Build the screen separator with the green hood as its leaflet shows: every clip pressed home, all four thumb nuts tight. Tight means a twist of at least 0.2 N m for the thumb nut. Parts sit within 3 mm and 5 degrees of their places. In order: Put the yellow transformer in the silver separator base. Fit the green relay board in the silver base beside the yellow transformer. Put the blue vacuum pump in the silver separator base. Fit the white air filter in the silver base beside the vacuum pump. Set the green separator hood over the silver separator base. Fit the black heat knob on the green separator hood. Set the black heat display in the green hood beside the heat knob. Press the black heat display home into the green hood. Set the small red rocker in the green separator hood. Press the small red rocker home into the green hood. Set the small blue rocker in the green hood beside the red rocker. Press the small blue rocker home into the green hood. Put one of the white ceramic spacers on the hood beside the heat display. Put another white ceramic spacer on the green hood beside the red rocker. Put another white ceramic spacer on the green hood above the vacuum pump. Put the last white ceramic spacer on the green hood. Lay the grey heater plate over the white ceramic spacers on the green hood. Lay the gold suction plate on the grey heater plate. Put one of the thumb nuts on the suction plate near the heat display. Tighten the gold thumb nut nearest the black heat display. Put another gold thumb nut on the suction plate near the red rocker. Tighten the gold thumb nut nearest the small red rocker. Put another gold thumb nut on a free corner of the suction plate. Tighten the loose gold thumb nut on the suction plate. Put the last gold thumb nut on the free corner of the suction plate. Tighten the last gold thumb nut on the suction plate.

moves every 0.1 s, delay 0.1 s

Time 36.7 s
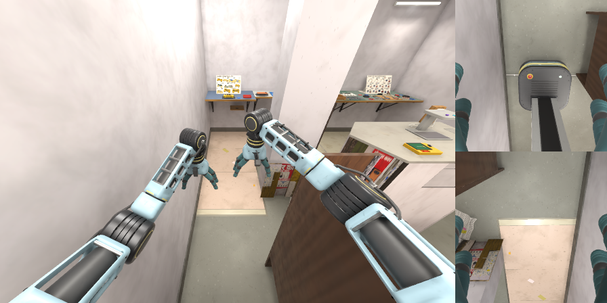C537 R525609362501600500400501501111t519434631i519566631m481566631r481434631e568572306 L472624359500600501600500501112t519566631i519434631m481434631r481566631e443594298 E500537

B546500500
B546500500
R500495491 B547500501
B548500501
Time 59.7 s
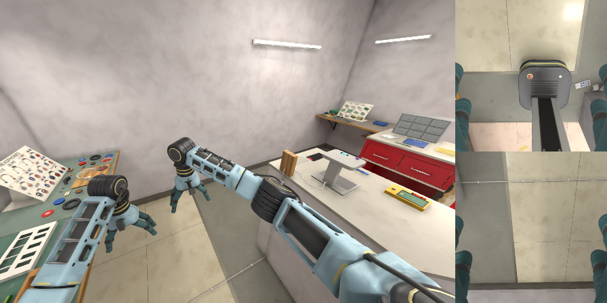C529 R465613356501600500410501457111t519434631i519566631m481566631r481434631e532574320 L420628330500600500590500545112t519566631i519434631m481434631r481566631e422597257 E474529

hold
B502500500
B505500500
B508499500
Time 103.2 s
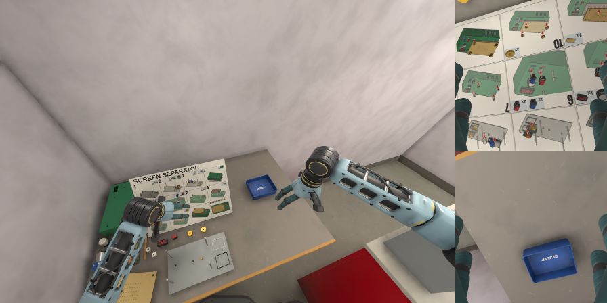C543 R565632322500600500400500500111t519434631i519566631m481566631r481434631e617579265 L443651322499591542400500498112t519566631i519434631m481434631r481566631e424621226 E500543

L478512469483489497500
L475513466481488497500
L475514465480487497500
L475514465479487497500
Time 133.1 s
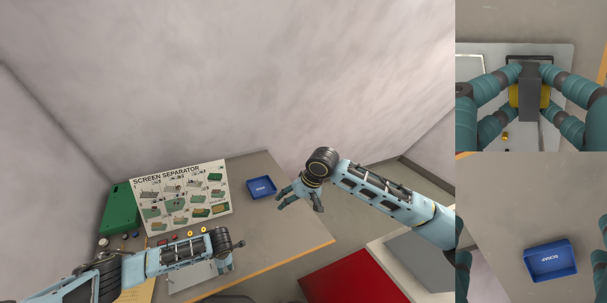C543 R565632322500600500400500500111t519434631i519566631m481566631r481434631e617579265 L496689289500600500531500405011t519513630i519485631m481484629r481515629e426616263 E500543

L499501497
L498500498
L498500499
L498501499
hold
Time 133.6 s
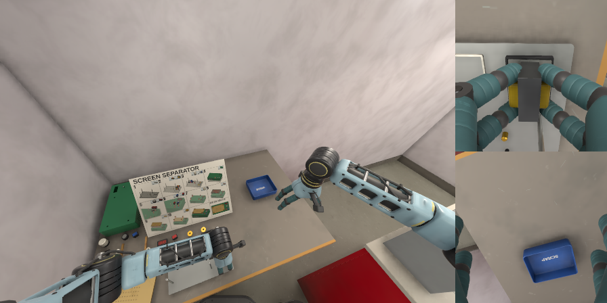C543 R565632321500600500400500500111t519434631i519566631m481566631r481434631e617579265 L495689289500600500531500405011t519513630i519485631m481484629r481515629e426616262 E500543

L498502499
hold
L497502499
L497501500
hold
L497499500
L497499501
hold
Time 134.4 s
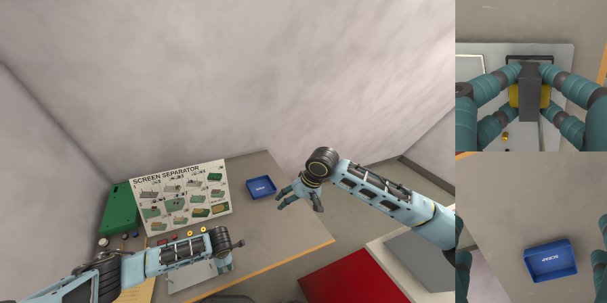C543 R565632322500600500400500500111t519434631i519566631m481566631r481434631e617579265 L495689290501600500531500405011t519513630i519485631m481484629r481516629e426616263 E500543

L499498501
L498498501
L498500500
L499501500
L499502500
L499503500
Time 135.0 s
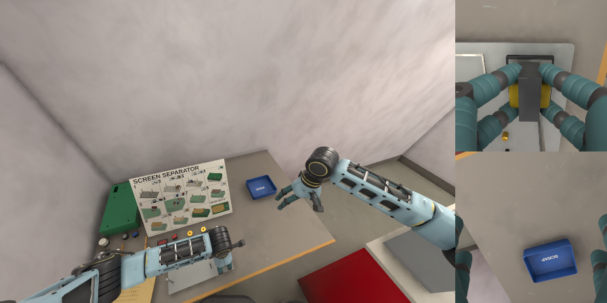C543 R565632322500600500400500500111t519434631i519566631m481566631r481434631e617579265 L495689290501600500531500405011t519513630i519485631m481484629r481516629e426616263 E500543

hold
L500502501
L501501501
L501501500
L501500500
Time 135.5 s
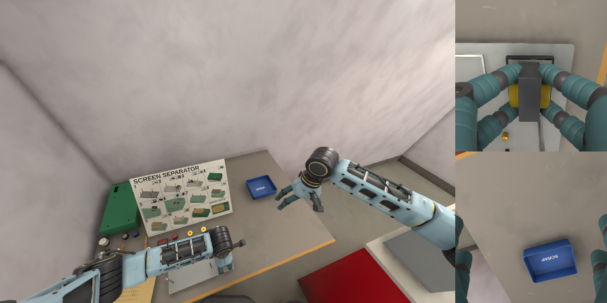C543 R565632322500600500400500500111t519434631i519566631m481566631r481434631e617579266 L496689290500600500531500405011t519513630i519485631m481484629r481516629e427616263 E500543

L501499499
L500499499
L500500499
L500501500
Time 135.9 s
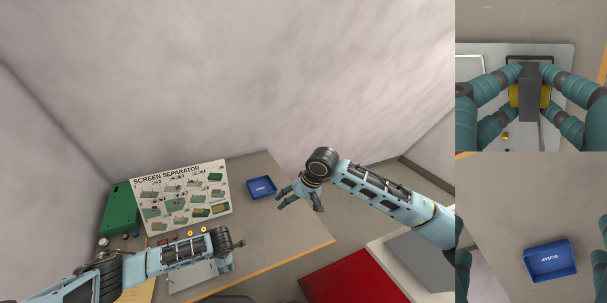C543 R565632322500600500400500500111t519434631i519566631m481566631r481434631e617579265 L496689289500600500531500405011t519513630i519485631m481484629r481516629e427616262 E500543

hold
L500502499
hold
L501500498
L500500497
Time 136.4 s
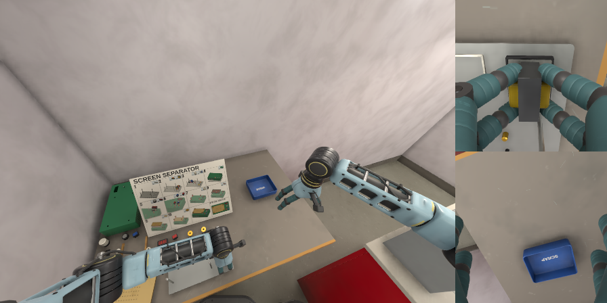C543 R565632322500600500400500500111t519434631i519566631m481566631r481434631e617579265 L496689290500600500531500405011t519513630i519485631m481484629r481516629e427616263 E500543

hold
L499498497
L499499497
L499499497
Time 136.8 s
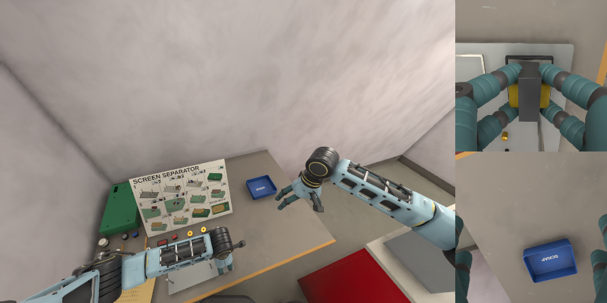C543 R565632321500600500400500500111t519434631i519566631m481566631r481434631e617579265 L496689289500600500531500405011t519513630i519485631m481484629r481516629e426616262 E500543

L498498497
L499499498i500527486r500481491
hold
L500501499
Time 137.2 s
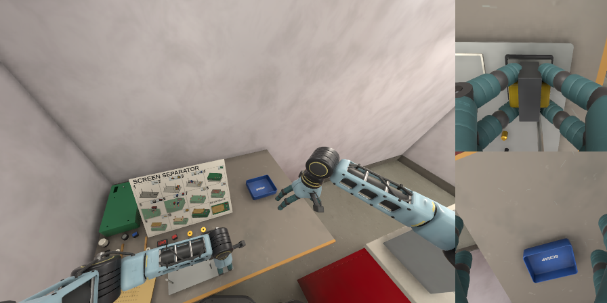C543 R565632321500600500400500500111t519434631i519566631m481566631r481434631e617579265 L495689289500600500532500405011t519513630i519485631m481484629r481516629e426616262 E500543

L500502499
L500503499
L499503499
L498502498
L498500499
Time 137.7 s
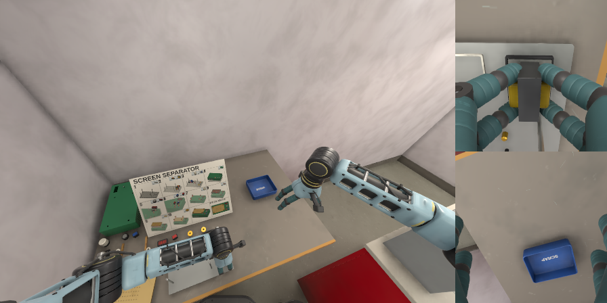C543 R565632322500600500400500500111t519434631i519566631m481566631r481434631e617579265 L496689289500600500531500405011t519513630i519485631m481484629r481516629e427616262 E500543

L497500500
L498499500
L498499501
L497499501
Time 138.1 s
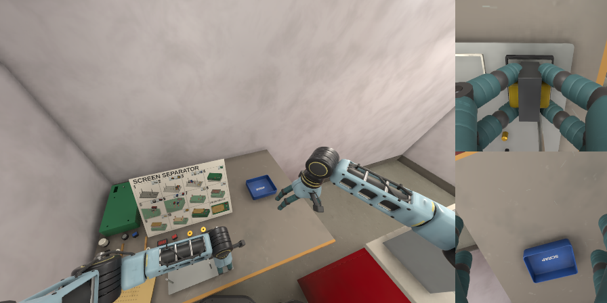C543 R565632322500600500400500500111t519434631i519566631m481566631r481434631e617579265 L495689289501600500531500405011t519513630i519485631m481484629r481516629e426616262 E500543

L498498501
L499498502
L499499500
L498501500
L499502499
L499503499
L498504499
L499504500
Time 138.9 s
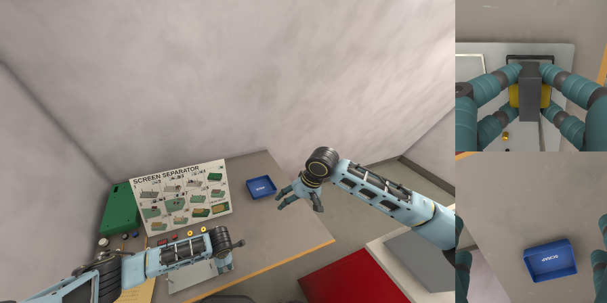C543 R565632322500600500400500500111t519434631i519566631m481566631r481434631e617579265 L495689290501600500531500405011t519513630i519486631m481485629r481516629e426616262 E500543

L500502500
hold
L501501501
L501500500t499487495i501527486m501513495r501480491
L502499499
L502499500
L502498499
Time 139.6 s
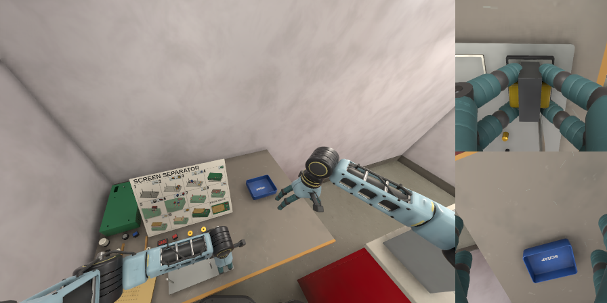C543 R565632322500600500400500500111t519434631i519566631m481566631r481434631e617579265 L496689290500600500531500405011t519513630i519486631m481485629r481516629e427616263 E500543

hold
L501500498
L500501498
hold
L500502499
L501502498
L501501497
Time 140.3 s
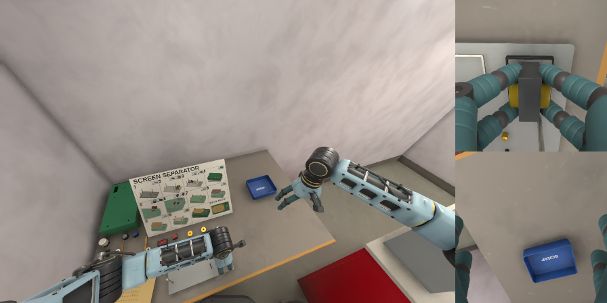C543 R565632322501600500400501500111t519434631i519566631m481566631r481434631e617579265 L496689289500600500532500405011t519513630i519486631m481484629r481516629e427616262 E500543

L500500497
L500500498
L500501499
hold
L500502499
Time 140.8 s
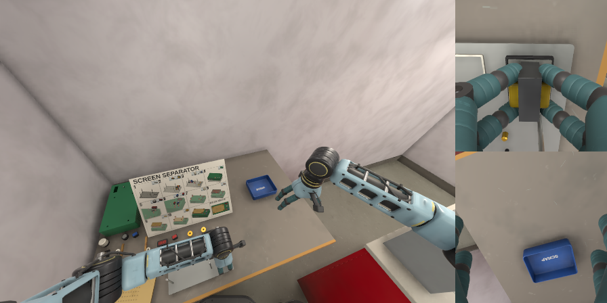C543 R565632321500600500400500500111t519434631i519566631m481566631r481434631e617579265 L496689289500600500532500405011t519513630i519486631m481484629r481516629e427616262 E500543

hold
L500501499
L499500498
hold
L499499498
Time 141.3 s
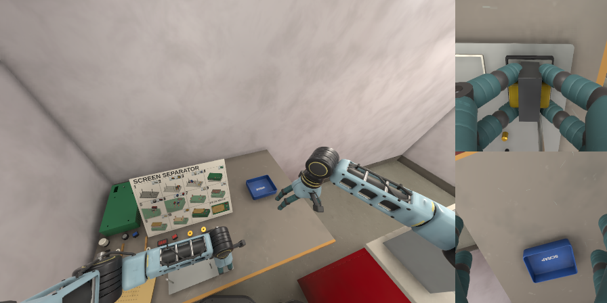C543 R565632322500600500400500500111t519434631i519566631m481566631r481434631e617579265 L496689289500600500532500405011t519513630i519486631m481484629r481516629e427616262 E500543

L499498499
L499499499
L499498499
L500498498
L500499498
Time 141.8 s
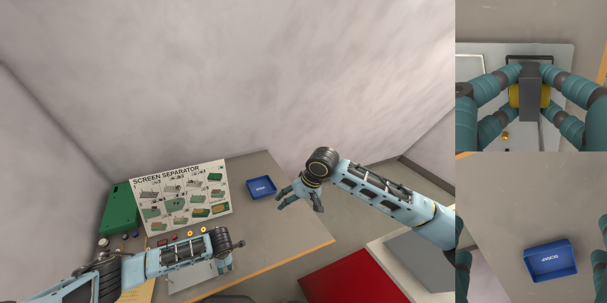C543 R565632321500600500400500500111t519434631i519566631m481566631r481434631e617579265 L496689289500600500531500405011t519513630i519486631m481484629r481516629e426616262 E500543

L500500498
L500502499
L499503499
hold
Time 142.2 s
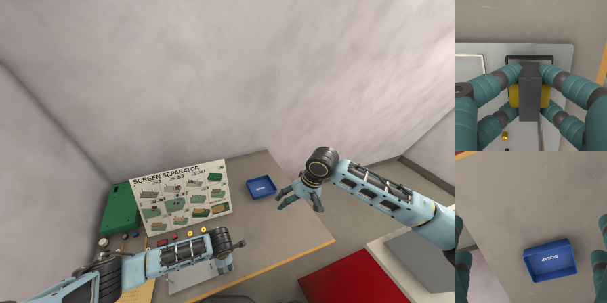C543 R565632321500600500400500500111t519434631i519566631m481566631r481434631e617579265 L496689289500600500531500405011t519513630i519486631m481484629r481515629e427616262 E500543

L500502498
L500501499
L499500499
hold
L500499499
hold
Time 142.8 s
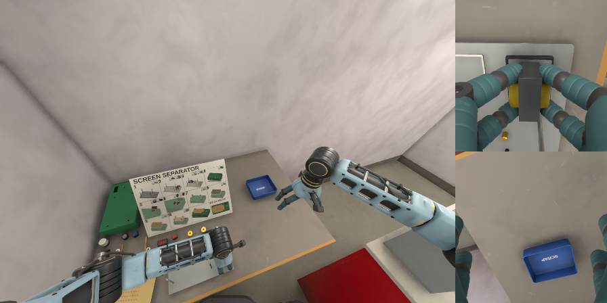C543 R565632322500600500400500500111t519434631i519566631m481566631r481434631e617579265 L496689289500600500532500405011t519513630i519486631m481484629r481515629e427616262 E500543

L499498499
hold
L500498499
L500499499
L500501499
L500502499
L500503499
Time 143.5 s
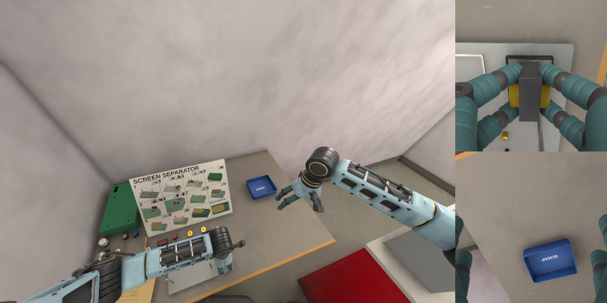C543 R565632322501600500400501500111t519434631i519566631m481566631r481434631e617579265 L496689289500600500532500405011t518513630i519486631m481484629r481515629e427616262 E500543

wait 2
L500501499
hold
L500500498
L500499498
L500499499
hold
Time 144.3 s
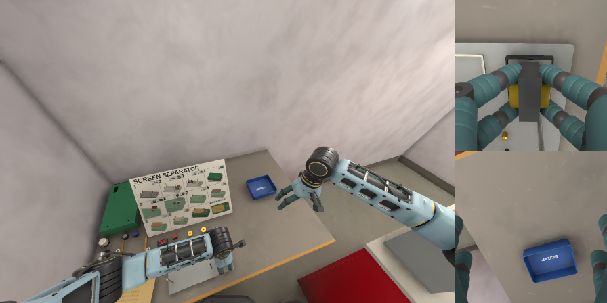C543 R565632322500600500400500500111t519434631i519566631m481566631r481434631e617579265 L496689289500600500532500405011t518513630i519486631m481484629r481515629e427616262 E500543

L499498498
hold
L500500498
L500502498
L500503498
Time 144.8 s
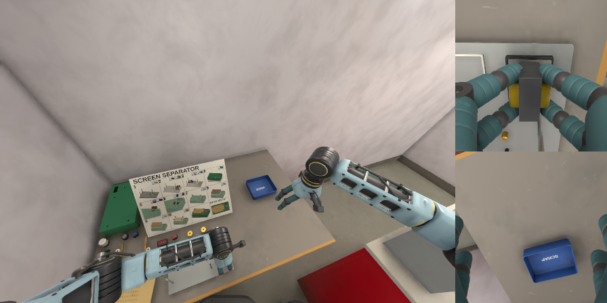C543 R565632321500600500400500500111t519434631i519566631m481566631r481434631e617579265 L496689289500600500532500405011t518513630i519486631m481484629r481515629e426616261 E500543

L499503498
hold
L499501498
L499500499
L499501499
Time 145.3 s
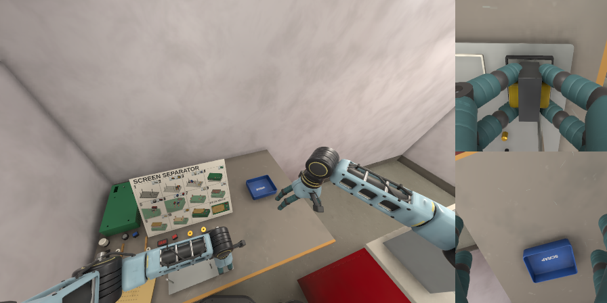C543 R565632322500600500400500500111t519434631i519566631m481566631r481434631e617579265 L496689289500600500532500405011t518513630i519486631m481484629r481515629e427616262 E500543

hold
L499502499t500486493i501527485m501513495r501481490
hold
hold
L499501499
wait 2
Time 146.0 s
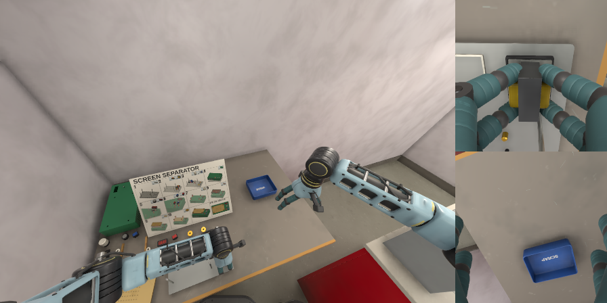C543 R565632322500600500400500500111t519434631i519566631m481566631r481434631e617579265 L495689289500600500532500405011t519513630i519486631m481484629r481516629e427616262 E500543

L498501499
hold
L498502499
hold
L499501500
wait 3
L498502499
hold
L499502500
L499501500
hold
L499499500
hold
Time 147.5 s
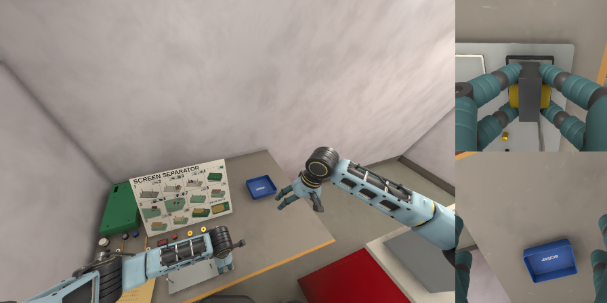C543 R565632322500600500400500500111t519434631i519566631m481566631r481434631e617579265 L496689290500600500532500405011t519513630i519486631m481484629r481516629e427616262 E500543

L500499500
L500498500
L501498499
L501499499
L500501499
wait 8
L500499499500500500500
hold
hold
hold
hold
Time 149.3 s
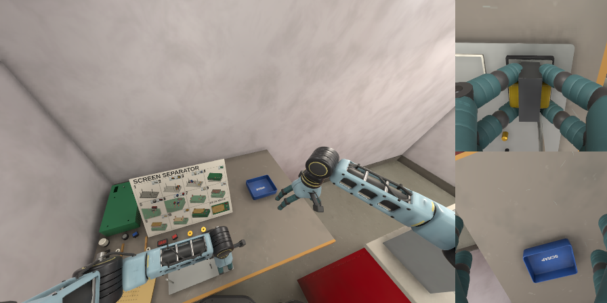C543 R565632322500600500400500500111t519434631i519566631m481566631r481434631e617579265 L496689289500600500532500405011t519513630i519486631m481484629r481516629e427616262 E500543

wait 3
Lt500490496i501521490m501510497r501485494
Lt500496499i500507497m500503499r500495498
Lt500501500i500499500m500499500r500501500
Lt500503500i500497500m500497500r500503500
L499500499t500505500i500495500m500495500r500506500
Lt500516500i500483500m500483501r500518501
Lt500519501i500481500m500480502r500521502
Li500481499m500480501r500519501
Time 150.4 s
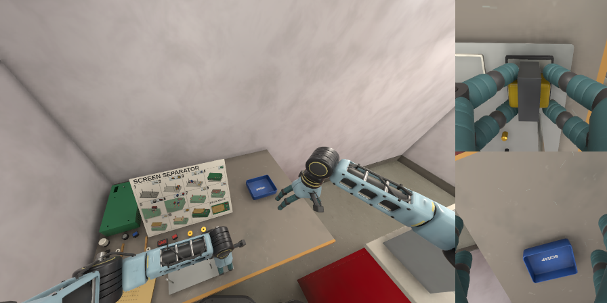C543 R565632322500600500400500500111t519434631i519566631m481566631r481434631e617579265 L496689289500600500532500405024t519520630i519480631m481479629r481521629e427616262 E500543

Lt500504500i500492499m500489500r500504501
Lt500498500i500501500m500501500r500497500
Lm500506500
Lr500496500
